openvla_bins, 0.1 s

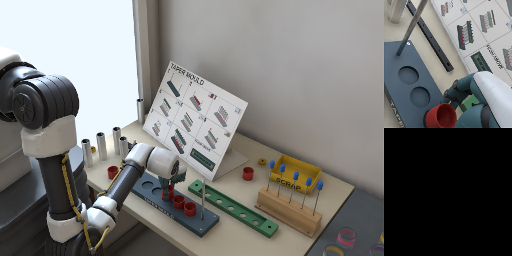R -76 196 1290, -2 83 56, 17 -55 81, 31, tips 15 23 124, 24 70 126, 7 68 126, -10 43 56, -22 42 51. Base. Camera 1729, 1 -83 -56

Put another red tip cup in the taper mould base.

128 130 130 128 128 128 42 128 128 128 128 128 128 128 128 128 128 128 128 128 128 128 128 128 128
